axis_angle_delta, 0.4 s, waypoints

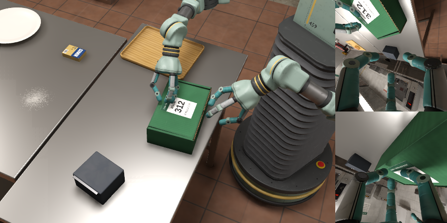R 730 -140 991, 47 46 -75, -68 73 2, 26, tips 0 -17 146, 19 22 149, -15 9 146. L 699 79 1108, 62 -37 -70, -34 68 -65, 59, tips 0 38 147, 33 -19 146, -33 -19 147. Base. Camera 1285 592 2019, -39 -51 -77, -81 59 3

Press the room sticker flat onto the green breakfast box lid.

right position: 0.2 5.4 -1.3; rotation: -0.92 -0.37 0.11 1.7; gripper: 3.0; thumb: 0.0 0.0 0.0; index: 1.5 -2.1 0.1; middle: 0.0 -0.1 0.0
left position: 0.2 0.1 -0.1; rotation: -0.43 0.90 -0.05 0.1; gripper: 5.9; thumb: 0.0 0.0 0.0; index: 0.0 -0.1 0.0; middle: 0.0 0.0 0.0
base: 0.0 0.0 0.1
